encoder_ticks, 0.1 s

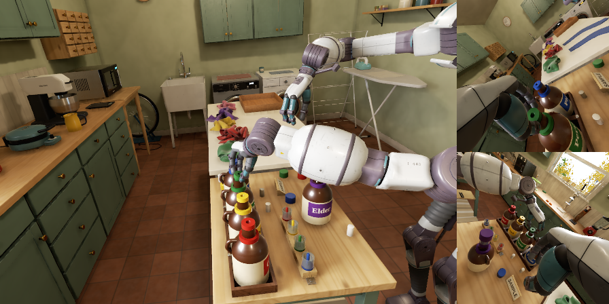R joints 84 63 -76 121 66 -61 30, 620 -199 318, 0 0 -100, 87 50 0, 41, tips 22 27 153, 34 89 155, 9 88 154. L joints 65 16 -43 64 72 -59 -49, 874 -21 192, 22 -14 -96, -32 92 -21, 28, tips 21 -35 153, 34 -84 155, 9 -82 155. Torso joints 554. Camera 925 804 664, -2 -91 -42, -100 6 -8
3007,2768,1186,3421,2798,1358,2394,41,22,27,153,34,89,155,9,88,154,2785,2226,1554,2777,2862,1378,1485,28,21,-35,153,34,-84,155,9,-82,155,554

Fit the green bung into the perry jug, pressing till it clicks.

3007,2768,1185,3421,2798,1358,2394,41,22,27,153,34,89,155,9,89,154,2809,2213,1541,2743,2859,1346,1500,13,22,-51,149,33,-77,153,9,-73,151,554
